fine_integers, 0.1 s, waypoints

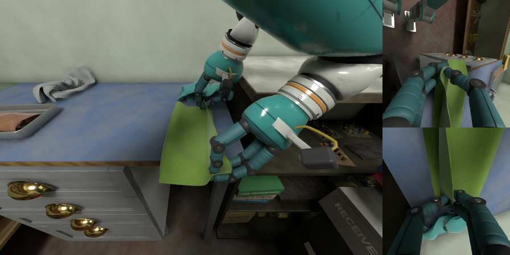R 546 -43 850, 23 28 -93, 0 96 29, 0, tips 0 -4 143, 12 7 146, -12 3 144. L 329 -46 845, -17 64 -75, -1 76 65, 0, tips 0 3 143, 12 -6 147, -12 -5 146. Base. Head 0 40. Camera 193 0 1053, 77 0 -64, 0 -100 0
54603,-4343,85000,502,28781,4266,0,0,-431,14350,1152,710,14619,-1151,284,14450,32944,-4558,84505,973,-27984,-10338,0,0,347,14280,1151,-588,14653,-1152,-456,14613,0,0,0,-4,6987

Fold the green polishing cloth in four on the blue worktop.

54689,-4786,84955,370,29102,3032,3001,0,-2431,14550,1151,2310,14619,-1151,2384,14650,32936,-5410,84642,952,-28068,-10092,2992,0,2447,14580,1152,-2288,14653,-1151,-2356,14613,1,12,1,69,6874
